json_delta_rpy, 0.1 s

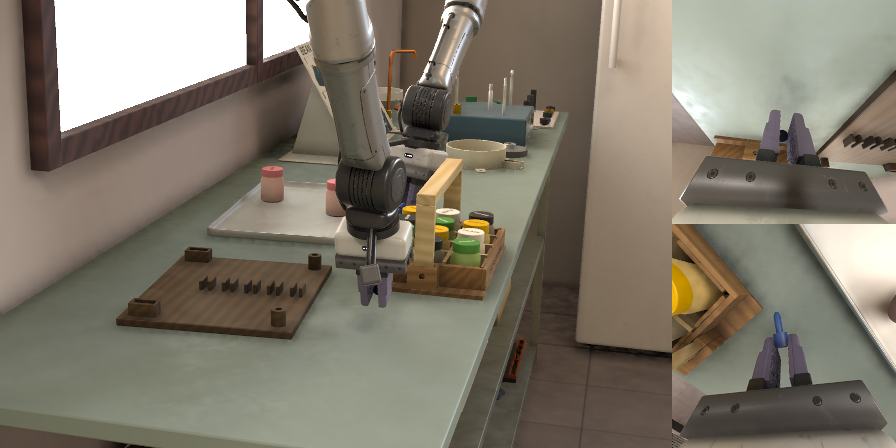R 69 -184 47, 5 22 -97, 98 -21 0, 13. L -111 256 45, 8 -26 -96, 96 28 0, 13. Base. Camera -807 1523 539, 50 -83 -27, -85 -52 2

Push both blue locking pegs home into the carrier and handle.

{"right": {"position": {"x": -8.8, "y": -5.7, "z": -1.7}, "rotation": {"roll": 2.5, "pitch": -0.5, "yaw": 3.2}, "grip": 0.00}, "left": {"position": {"x": -2.9, "y": -10.2, "z": -2.2}, "rotation": {"roll": -2.6, "pitch": -0.8, "yaw": -0.1}, "grip": 0.00}}
